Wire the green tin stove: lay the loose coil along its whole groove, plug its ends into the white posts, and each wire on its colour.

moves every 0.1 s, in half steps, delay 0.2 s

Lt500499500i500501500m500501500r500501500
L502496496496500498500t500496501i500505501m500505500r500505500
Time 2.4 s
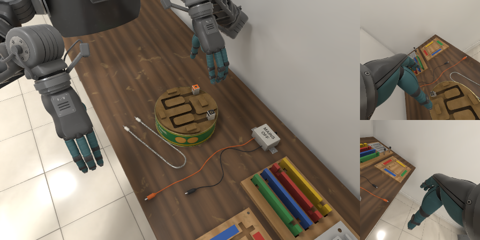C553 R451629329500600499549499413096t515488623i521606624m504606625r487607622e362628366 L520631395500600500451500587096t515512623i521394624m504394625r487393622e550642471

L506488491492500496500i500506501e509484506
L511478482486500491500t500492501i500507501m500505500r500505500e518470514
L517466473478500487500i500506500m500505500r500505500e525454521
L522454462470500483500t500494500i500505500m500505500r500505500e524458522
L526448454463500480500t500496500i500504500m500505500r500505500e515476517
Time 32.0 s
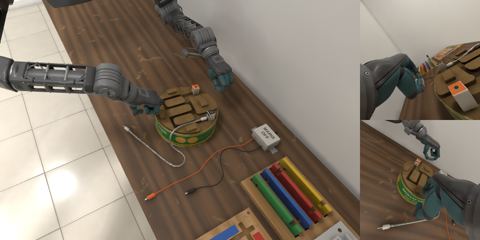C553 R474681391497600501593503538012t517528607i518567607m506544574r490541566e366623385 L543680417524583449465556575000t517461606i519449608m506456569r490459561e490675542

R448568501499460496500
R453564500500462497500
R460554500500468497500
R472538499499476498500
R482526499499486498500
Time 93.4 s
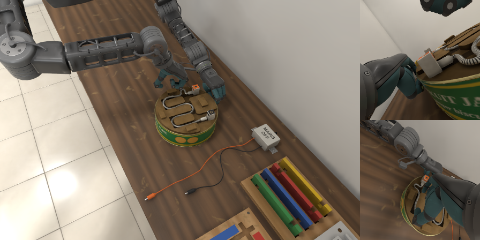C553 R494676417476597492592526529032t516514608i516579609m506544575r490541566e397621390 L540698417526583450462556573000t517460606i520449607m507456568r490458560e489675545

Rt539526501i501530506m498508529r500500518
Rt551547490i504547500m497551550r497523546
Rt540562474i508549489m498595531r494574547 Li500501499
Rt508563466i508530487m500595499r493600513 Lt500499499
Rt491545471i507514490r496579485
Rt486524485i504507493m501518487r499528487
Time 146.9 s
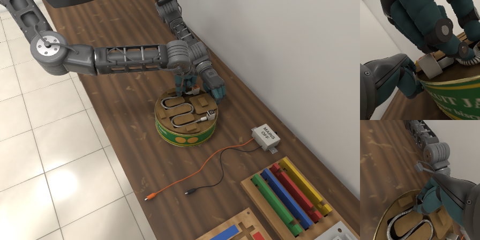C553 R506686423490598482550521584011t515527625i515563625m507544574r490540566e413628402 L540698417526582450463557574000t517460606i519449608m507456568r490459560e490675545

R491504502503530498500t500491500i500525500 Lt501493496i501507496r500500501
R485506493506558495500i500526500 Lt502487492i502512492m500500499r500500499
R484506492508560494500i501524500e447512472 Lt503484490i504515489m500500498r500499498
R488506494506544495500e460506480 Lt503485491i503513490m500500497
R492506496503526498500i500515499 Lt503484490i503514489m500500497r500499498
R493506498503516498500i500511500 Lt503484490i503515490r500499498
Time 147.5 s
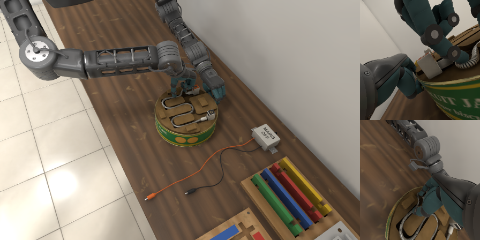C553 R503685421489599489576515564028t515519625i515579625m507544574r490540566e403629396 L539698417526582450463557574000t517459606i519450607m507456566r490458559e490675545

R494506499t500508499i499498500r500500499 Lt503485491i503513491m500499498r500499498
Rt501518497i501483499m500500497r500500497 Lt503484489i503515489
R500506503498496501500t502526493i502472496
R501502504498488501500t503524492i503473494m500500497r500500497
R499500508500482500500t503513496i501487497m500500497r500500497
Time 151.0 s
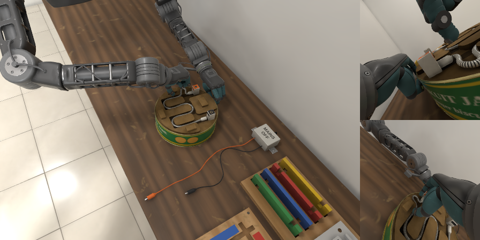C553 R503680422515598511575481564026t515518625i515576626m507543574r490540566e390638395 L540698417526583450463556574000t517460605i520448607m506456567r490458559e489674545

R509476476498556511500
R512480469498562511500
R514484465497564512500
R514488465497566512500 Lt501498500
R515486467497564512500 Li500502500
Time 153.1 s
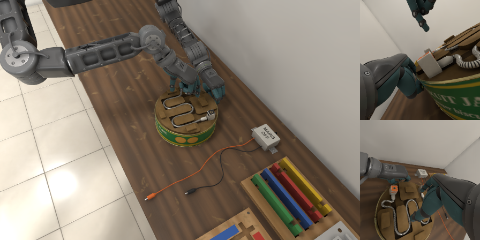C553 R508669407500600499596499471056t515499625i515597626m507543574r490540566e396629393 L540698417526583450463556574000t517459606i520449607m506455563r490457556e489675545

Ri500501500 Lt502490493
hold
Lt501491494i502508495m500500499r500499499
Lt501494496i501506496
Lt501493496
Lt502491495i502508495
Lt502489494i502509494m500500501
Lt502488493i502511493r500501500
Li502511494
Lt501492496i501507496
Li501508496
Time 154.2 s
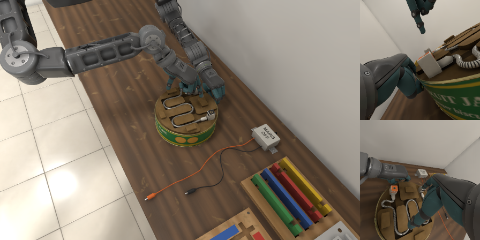C553 R508669407500600499596499471071t515488623i515606624m507543574r490540566e396629393 L540698417526583450463556574000t517459606i520449607m506455563r490457555e489675545

Lt502490495i501509495
Lt502489494i500510494
Lt503487492i502511492
hold
R500500500 Lt504485491i503513491r500500501
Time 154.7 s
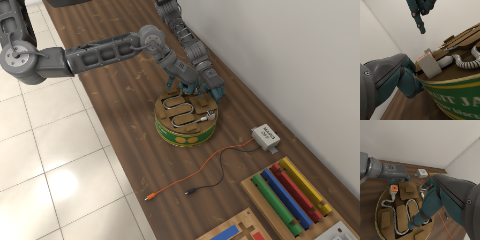C553 R507669407500600499596499471071t515488623i515606624m507543574r490540566e396629393 L539698417525583450463556574000t516459606i519450608m506455563r490457555e489675545

Lt503489493i502510493m500500498r500499499
Lt502494496i501505496m500499497r500499498
Lt502499499i501501499
Lt501500499i500500499m500500502r500501501
Li501500499m500502505r500501504
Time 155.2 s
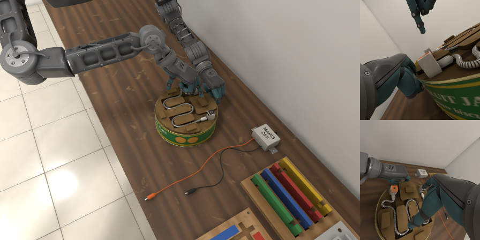C553 R508669407500600499596499471071t515488623i515606624m507543574r490540566e396629393 L540698417526583450463556574000t516459606i519450607m506454561r490456554e489675545

Lm500502505r500502505
Lm500501504
Lm500500503r500501502
Lm500500502
Lr500500501
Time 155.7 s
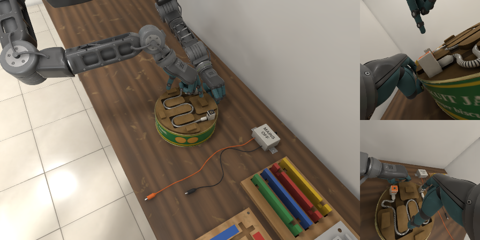C553 R508669407500600499596499471071t515488623i515606624m507543574r490540566e396629393 L540698418526583450463556574000t517460606i520448607m506456566r490458559e489675545

Lr500500501
hold
hold
hold
Lt501498499i500502499
Lm500500501
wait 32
Lt500499499
hold
hold
hold
hold
hold
hold
hold
hold
hold
R502502496501506502500t500508502i500492502 L500494500
R506504491501514502500t500516500i500483500 L502486499500498500500t501498500
R512506486502528503500t500517497i500484498 L503474498500496500500
R517510480504538505500t500513492i500488492 L505466496500494500500
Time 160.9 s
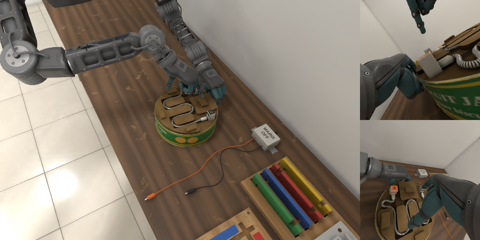C553 R508669407500600499595500470069t515490623i515604624m507543574r490540566e396629393 L540697417526583450463556574000t517460605i520449607m506456568r490459560e490675545

R523514473505548506500t500513484i500488483 L507462492
R525516469505554506500t501511486i501489486 L508460487
R528520467506554505500t500512490i501491491 L505464476503502500500
R528524467506552505500t501510497i502491498 L499474468503506500500
R528530467505550506500t501512499i501489500e553492535 L496482461503512500500
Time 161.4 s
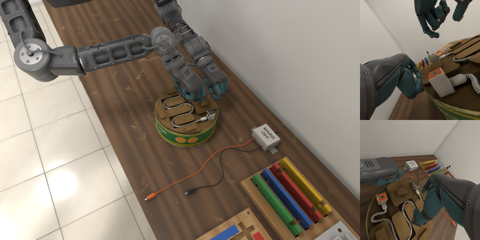C553 R513672401496600505576506435029t516516608i516576609m507543574r490540566e407631399 L541688415527583450460556573000t517460606i520449607m506456568r490459560e491675541

R528530467505546506500i501495500 L494490458503516500500
R526530471504538505500i500495500 L498494460504518502500
R521526475502530503500t499495499i500497498r500500499e544484530 L500498460502520503500
R514520482501522502500t500497500i500498500r499500500e531482519 L504502465501520502500
R511512487501514502500t500500501i500499500r499500500e521482512 L505504469500520500500
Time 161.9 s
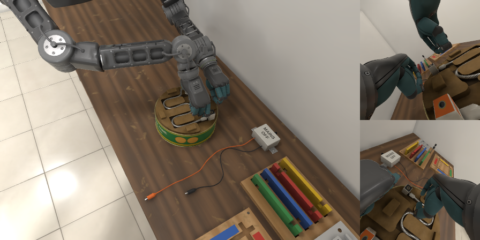C553 R519679394495599511547513413011t517529606i517566608m507543574r490540566e418629407 L540685406521584450468554578000t517460606i520449607m506456568r490459560e500671536

R504506495501508502500t501503501r500500501 L503504473501518502500
Rt500501500i500498500r501500500 L503502478501514502500
R500500500t500506497i501493497m500500498r501500498 L505500484501510502500
Rt500502499i500500501m499500500r500500499 L503500490500506500500i500501500
Rt500501500i500502501r500500501 L502502496500504500500
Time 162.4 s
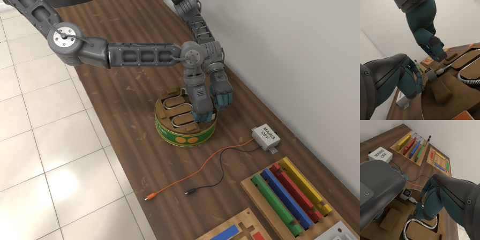C553 R521682391495599513536514408010t517528607i518564608m507543574r490540566e423626410 L540686399513585449480553583000t517460606i520449607m506456568r490459560e513664531

Rr500500501 Li500501499
Li500501499
hold
Lt500499499
R500510500 L496500498
R499520498e502496499 L493500498500502500500
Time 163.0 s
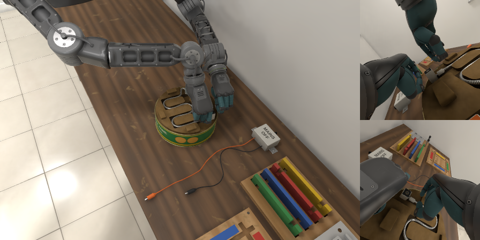C553 R521682391495599513536514408008t517530606i518564608m506543574r490540566e423626410 L541686397511585449482552583000t517460606i520448607m506456568r490459560e516662531

R497532500501500502500e503494500 L489500496500504500500
R498534497e508492501 L489502496500504500500
R500530500501500502500e506494505 L491502494500504500500
R500520500e504494502
L496500498t501498499i500502499
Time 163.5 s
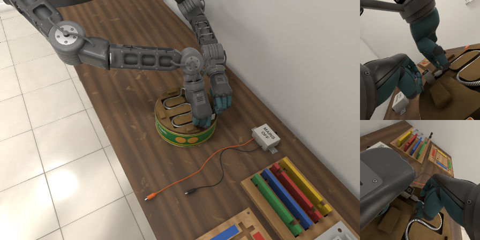C553 R521688391494599514536515408009t517530606i518564608m506543574r490540566e423625410 L539686397510585449484552584000t517460606i520448607m506456568r490459560e516662530

Lt501495498i500504498
R500500500 Lt502489494i502510494
Lt502488493i502511493m500500497r500499498
Rt500505500i500495500 Lt503485491i503513491
Lt504481487i504517487m500500497r500499497
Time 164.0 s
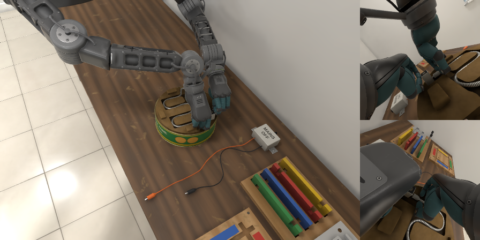C553 R521690391494599514536515408008t517530606i518564608m506543574r490540566e424624410 L538686396509585449485552584000t517459606i519449607m507456568r490459560e516662530

Ri500495500 Lt504480486i504518486m500500497
Ri500495500 Lt504480486m500499498r500499498
Rt500501500i501495500 Lm500499498
Rt500501500i501494499 Lt504482487i504516487m500499498r500499498
Rt500502500i501494499 Lt503487491i503512491m500499497r500499498
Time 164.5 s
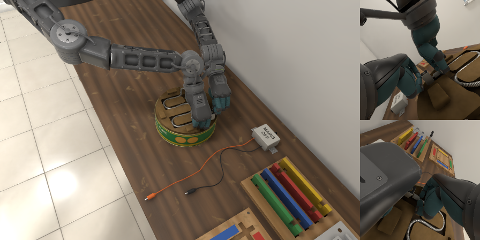C553 R521690391494599514536515408000t517535606i518558609m506543574r490540566e424624410 L538686396509585448485552584000t517459606i520449607m507455563r490457556e516662530

Rt500503500 Lt502491494i502508495r500499498
Rt500499500i500499500 Lt501496497i501503498m500499497r500499498
Rt501506497i501493496m500500499r500500499 Lt501500499i501500500m500500499
Rt502512493i503488492m501500497r500500497 Lt501501499i501499500m500501503r500501502
Rt502516490i503484489 Lm500502506r500502504
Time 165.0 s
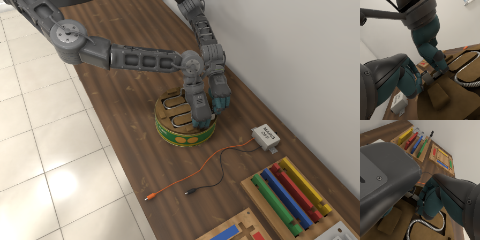C553 R521690391494599514536515408000t517536607i519553608m506543573r490540566e424624410 L538686396509585448485552584000t517460606i520449607m507454559r490456554e516662530

Rt502517490m500500497r500500497 L500500500t500496498i500503498m500502506r500502505
Rt503519488i504483487m500500497r500500497 Lt501490495i501509495
Rt503520487i504482486m500500497 Lt501489494i501509494m500499500r499500500
Rt503520487i504481486m500500497r500500497 Lt502489494i502510493m500499498r500499498
Ri504481485m500500497 Lt503487492i503512491r500499498
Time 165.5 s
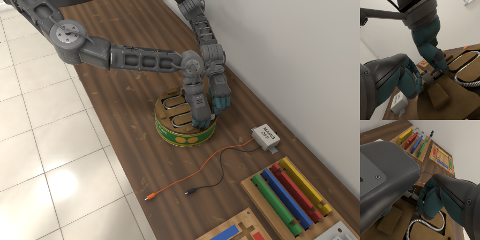C553 R521690390494599514536515408000t517537606i519552608m506543569r490540561e424624410 L538686396509585448485552584000t517460605i519449607m507456566r490458559e516661530

R504500502t503521486m500500497r500501497 L500500500t503485491i503514490m500500498
R508500504i505480484m500500497 L499500498t504483489i504516488r500500499
R513498508t504522485m500501498r500501498 L496500498t504480487i504518486
R517498510r500501498 L493500498t504481488i504517487m500499498r500499498
R519498513t504522485m500501499 L490500497t504479486i504519485m500499499r500499499
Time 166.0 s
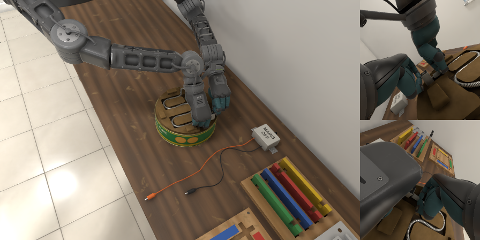C553 R521691390493599514536515408000t517537607i519552608m507543564r490541557e425624411 L538686396509585448485552584000t517460605i519449607m507455563r490457556e516662530

R521498515m500501499r499501499 L488500494
R523498518 L485500493
R523498518r500501500 L482500493
Ri505479483
R519498516
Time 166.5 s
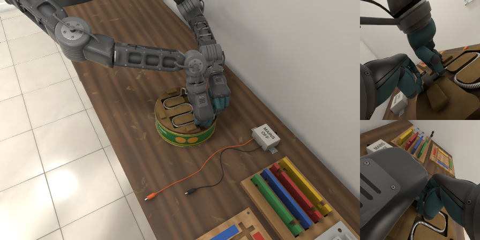C553 R523691391493599513535515408000t517537607i519552609m507545563r489543556e427624413 L537686396510585449484552584000t517459606i519449608m507454562r490456555e516662530

Lt504485489i504515489m500500498r500499499
Lt503490493i503510493m500499497r500499498
Lt502495496i502506496
Lt501500499i501501499m500499498r500499498
Rt504522485i505480484 Lt501501499i500499499m500501502r500500501
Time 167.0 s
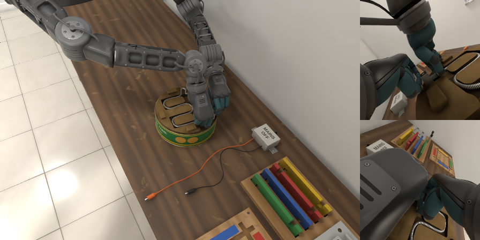C553 R523691391493599513535515408000t516537607i519552609m507545563r490543556e427624414 L537686396510585448484552584000t517458606i519450607m507454560r490456554e515662529

R515498514t503515491i503487489m500500502r500499502 L478504497t500501499i498498500m500502505r500501503
R511498512t502502496i500502496m500499507r500499505 L489504498m500502506r500502505
R509498508t502492499i499513499m500500507r500496508 L499500498m500501505
R505496504t502489500i499514499m500499509r500498507 L507494500502498499500m500500504r500501503
R499490496t502489502i498512501r500499505 L516486501502492499500m500500503
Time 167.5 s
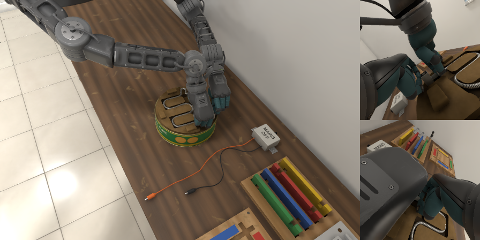C553 R523691391494599514536515408000t516536605i519557607m507544568r490541561e427624413 L538686396509585448484552584000t517461605i520449607m507456565r490458558e516662530

R489484488t500495501i499505501 L519476499500486500500t501496498i501503498r500501502
R487470489498500501500t499500500i500500501 L518466494500482500500t502488494i502510493
R487458492497498502500i500498500r500500501 L518458491500480500500t504482488i504516487m500500499r500500499
R476446488495496506500t500501500 L516452488500478500500t503486491i503513490m500500497r500499497
R463440480491496512500 L515448484500478500500t502491494i503508494
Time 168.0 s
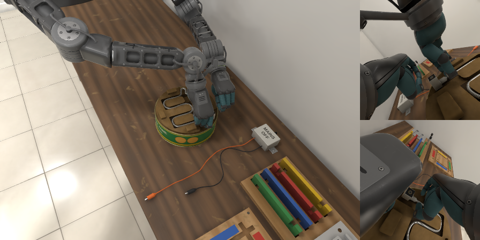C553 R522686390493599513536515408013t517527607i517567608m507543574r490540566e425623411 L542680395514585450476552582000t517459604i520449606m507456568r490459560e513664528

R446442468487494517500e468466457 L516442478502482499500t502496497i502504497m500500497r500499497
R433454460483490520500 L518436474500484497500t501501500i501500500m500500497
R421470454482488523500 L519432471499484498500t501502501i501498501r500499498
R413486450481488524500 L514432472500484500500t500502501m500500501r500500501
R408498446481490524500 L512428476502484499500m500500503r500501503
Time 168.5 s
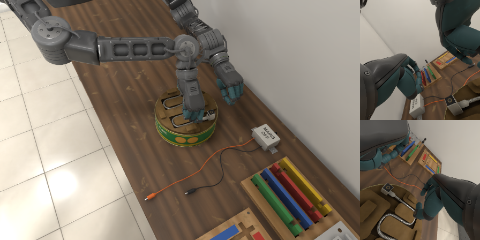C553 R509672383481598501540509409012t517528607i517566608m507543574r490540566e418617401 L546666390523585453464552577000t517460604i521449606m507456563r490457556e508665518

R409506448481490524500e442490461 L512420479502484496500t501492496i501507496m500500504r500501504
R414522454482490523500e446492468 L513412483504484495500t503484491i503515490r500501502e515468449
R421532454483490520500e450498472 L509410488505484494500t503481488i502517487m500500499r500500499e535454459
R430548459485492516500e456510480 L510408493504486492500t503486491i501512492m500500497r500499497e538452464
R438560464488494514500e463516487 L509406496501488492500t503491494i502508494e525456464
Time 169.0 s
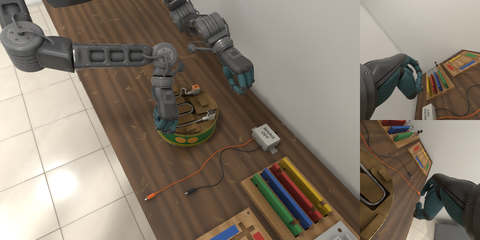C553 R484675368461590482548503412012t517528607i517566608m507543574r490540566e401614390 L550644385532585459453552572000t516459604i520450606m507456566r490458559e510657502

R442568468489494513500 L506408501498490491500t502496497i502504497m500500497r500499498
R443568467489494513500 L504406505496492491500t502501500i501499500m500500497r500499498
R450564472491494512500 L506408508493496490500t501503501i500498501m500499498
R458556476493496510500 L507408510490498493500i499498501m500500502r500500501
R470538483495498506500 L504418509490500493500t500501500m500500504r500501503
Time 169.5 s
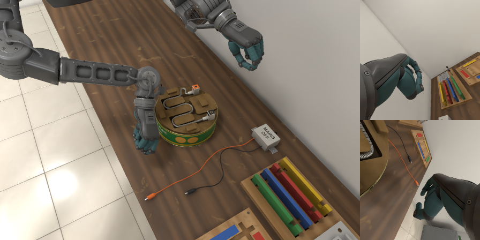C553 R468690360452583471553501415012t517528607i517566608m507543574r490540566e392619388 L552620385542581460452557566000t517460604i521448607m507455561r490457555e515648494

R479526488497498502500 L503430508491500494500t501492496i501507496m500501505r500502504
R491512494 L502450506494500495500t503484491i503515490
L502466503495500496500t504481488i503517487m499500500r499500500
L501484502t503486491i502512491m500500497r500499497
Lt503491494i503508494
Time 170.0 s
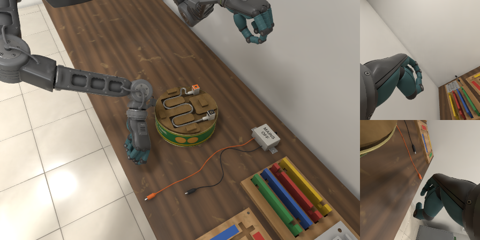C553 R464696357450581468554500416012t517528607i517566608m507543574r490540566e390622388 L553604387545576454455564562000t516459604i520450606m507456566r490458559e517643492

L500500500t502496497i502504497m500500497
Lt502501500i501499500m500500497r500499498
Lt502502501i501498501m500499499r500499499
Lt501502501i499498501m500499502r500500502
Lm500500504r500501504 B504499500
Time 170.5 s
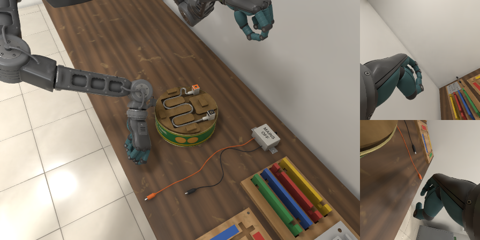C553 R464696357450581468554500416012t517528607i517566608m507543574r490540566e390622388 L553603387546576454455565562000t517460604i521449606m507456562r490457555e517643491

Lt501493496i501507496m500501504r500502504 B516498500
Lt502485490i503514489r500501502 B532496500
R506496491498500501500 Lt503482487i502516487m500500499r500500499 B547494500
R504494489 Lt503487491i501511492m500500497r500499497 B555493501
Lt503491495i502508495 B557493501
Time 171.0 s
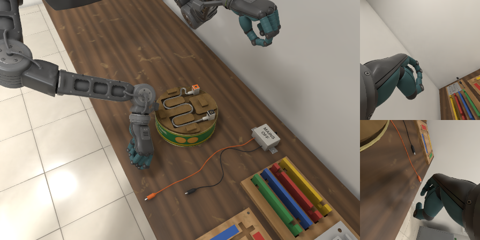C553 R469697348450580468554500416012t517528607i517566608m507543574r490540566e395622378 L558603378546576454455565562000t516459604i520450606m507456566r490458559e523643482

Lt502496498i502503498m500500497r500499498 B551493501
Lt501501500i501499500m500499497r500499498 B539494500
Lt501503501i501498501m500499499 B522497500
R496504508 Lm500500502r500501502
Lm500500504r500501504
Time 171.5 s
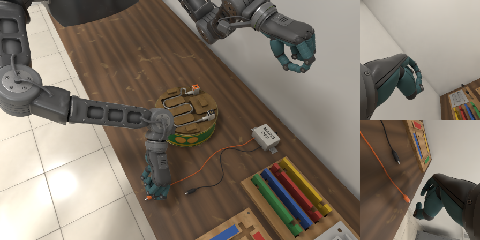C553 R480696327450580467554500416012t517528607i517566608m507543574r490540566e406622360 L570602357546576454455565562000t516460604i521448606m507455561r490457555e533643464

Lt502492496i501507496m500501505r500501504
Lt503484490i503514490m500500503
Lt504481488i502516488m499500500r500500499
Lt503486491i500511492m500500497r500499497
Lt503491495i502508495m500500497
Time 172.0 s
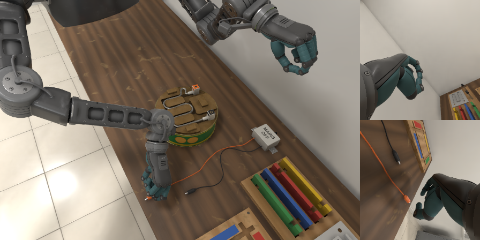C553 R480696327450580467554500416012t517528607i517566608m507543574r490540566e407622358 L570603358546576454455565562000t516459604i521450606m507456566r490458559e534643462

Lt503496497i502504497m500500497r500499498
Lt502501500i501499500m500499497r500499498
Lt502502501i501498501m500499498
Li499498501m500500502r500501502
R500506500 Lm500501504r500502504
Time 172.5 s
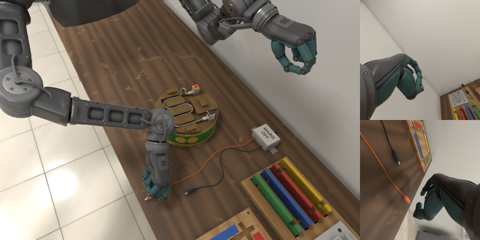C553 R480696327450580467554500416012t517528607i517566608m507543574r490540566e407622358 L570603358546576454455565562000t517460604i521449606m506455562r490456555e534643462

R500514500 Lt501493496i501506496m500501505r500502504
R498526501 Lt502485490i502514490
R497536500 Lt503482487i502516487m500499500r500500499
R499540498 Lt503487491i501511492m500500497r500499497
R499538498 Lt503492495i502508495m500500497
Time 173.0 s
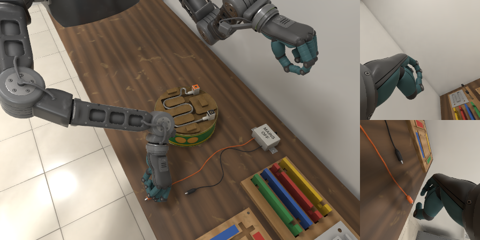C553 R480701327450580467554500416012t517528607i517566608m507543574r490540566e408624359 L570603358546576454455564562000t516459604i520449606m506456566r490458559e534643462

R500534500 Lt502496498i502504498m500500497r500499498
R500528500 Lt501501500i501499500m500499497r500499498
R500522500 Lt501503501i501498501m500499498r500499499
R500516500 Li499498501m500500502r500500502
Lm500501504r500501504
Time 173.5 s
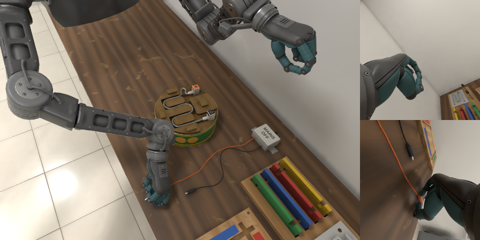C553 R480709327450580467554500416012t517528607i517566608m507543574r490540566e409628361 L570603358546576454455564562000t516460604i521448606m506455562r490457555e534643462

Lt502492496i501507496m500501505r500502504
Ri500502502 Lt503484491i503514490r500501502
Rt502501501 Lt504481488i503516487m500499500r500500499
Rt502504501i500497502 Lt503486491i501511492m500500497r500499497
Rt501505500 Lt503491495i502508495m500500497
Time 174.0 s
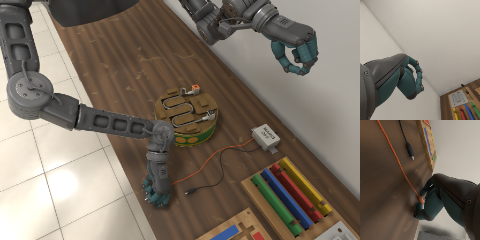C553 R480709327450580467554499416011t516528606i518564607m507543574r490540566e409629362 L570603358546576454455565562000t516459604i520449606m506456566r490458559e534643462

Ri500496501 Lt502496498i502504498m500500497r500499498
Rt501503500i500496501 Lt502501500i501499500m500499497r500499498
Rt501502500i501496501 Lt502503501i501498501m500499498r500499499
Lm500500502r500501502
Rt501497500i501495500 Lt500501500m500501504r500502503
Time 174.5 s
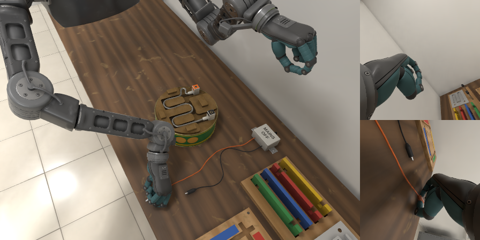C553 R481709326450580467554499416005t517533606i518561607m507543574r490540566e409629362 L570603358546576454455565562000t517459604i521448606m506455562r490457555e534643462

Lt501492496i501507496m500501505r500502504
Ri500495500 Lt502484491i502514490
Rt500500501i500500501 Lt503482488i502516487m500500499r500499500
Rt500503500i500499500m500500499r500500499 Lt503486491i500511492m500500497r500499497
Rt501505499i501497499m500500497r500500497 Lt503491495i502508495
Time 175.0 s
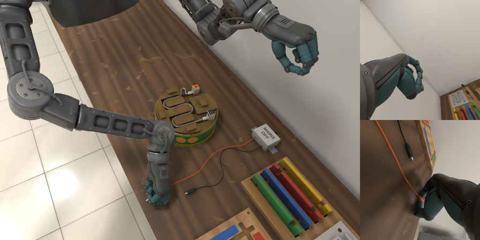C553 R481709326450580467554499416005t517531606i519558607m507543574r490540566e409629362 L570603358546576454455565562000t516458604i520450606m506456566r490458559e534643462

Lt503496498i502504498m500500497r500499498
Rt501503499m500500497r500500497 Lt502501500i501499500m500499497r500499498
Ri500496499m500500497r500500497 Lt502503501i501498501m500499499
Lm500500502r500501501
Rm500500497r500500497 Lm500501504r500501503
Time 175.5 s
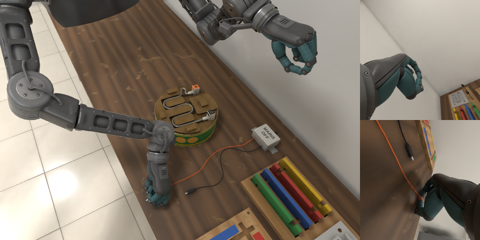C553 R481709326450580467554499416002t517534605i519558607m507543570r490540562e409629362 L570603358546576454455565562000t516460604i521448607m507455562r490457555e534643462

Rt501505498i501493498m500500497r500500497 Lt501492496i501507496m500501505r500501504
Rt502511495i503487494r500501498 Lt503484490i503514489m500500503
R495508506t503519489i504481488m500501498 Lt503481487i502517487m500499500r499500500
R495502506t503520488i504480487m500501498r500501499 Lt503486491i501512492m500500497r500499497
R495490506502500499500t503521488i505479487m500501498r500501498 Lt503491495i502508495m500500497
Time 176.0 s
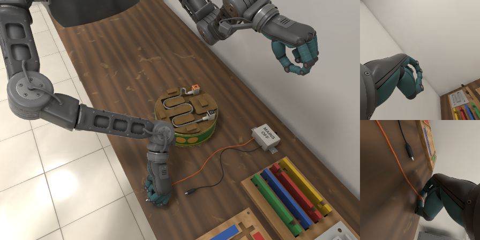C553 R481709326450580467554499416002t517534605i518558607m507543566r490541559e409629362 L570603358546576454455565562000t516459604i521450606m507456567r490458559e534643462

R495474504502500496500t503521487m500501498e488480487 Lt503496497i502504497m500500497
R498458497502502493500t502520488i504481487r500501498 Lt502501500i501499500m500500497r500499498
R500458497504502492500t502516490i504485490m500501498 Lt502503501i501498501m500499498r500499499
R500468500502502493500t501512493i502489493m500501498r500501498 Lm500500502r500501502
R498484501t501510494i502490494m500500499r500501499 Lt500501500m500500504r500502504
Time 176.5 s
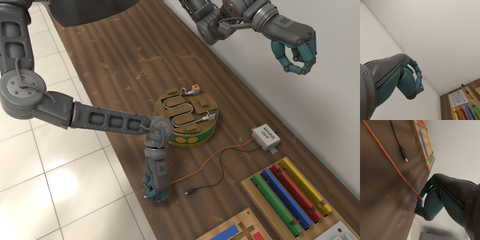C553 R480702327454583469554499416003t518534607i518557608m507545563r490542556e406624359 L570603358546576454455565562000t517460604i521448607m507455562r490456555e534643462

Lt501492496i501507496m500501505r500502504
Lt503484490i503514489m500500502
Lt503481488i502516487m500500499r500500499
Lt503486491i500511492m500500497r500499497
Lt503491495i502508495m500500497
